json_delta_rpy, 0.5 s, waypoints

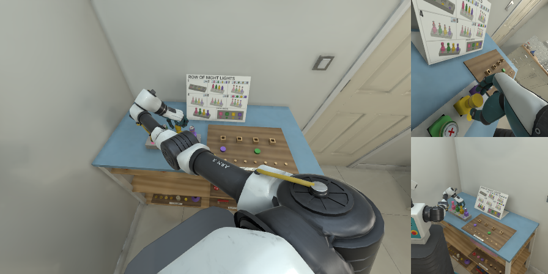R 602 -198 147, 0 0 -100, -25 -97 0, 41, tips 15 19 124, 23 75 126, 6 75 125, -10 40 62, -22 40 56. Base. Head -32 49. Camera 60 -43 680, 56 -34 -76, -52 -85 0

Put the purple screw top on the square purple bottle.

{"arm": {"position": {"x": 0.6, "y": -0.6, "z": 21.0}, "rotation": {"roll": 0.1, "pitch": 0.1, "yaw": 8.4}, "thumb": {"thumb_x": -0.3, "thumb_y": -0.7, "thumb_z": 0.1}, "index": {"index_x": -0.1, "index_y": -0.2, "index_z": 0.0}, "middle": {"middle_x": 0.0, "middle_y": 1.0, "middle_z": -0.6}, "ring": {"ring_x": -0.1, "ring_y": -0.1, "ring_z": 3.7}, "little": {"little_x": 0.4, "little_y": -0.8, "little_z": 4.0}}}
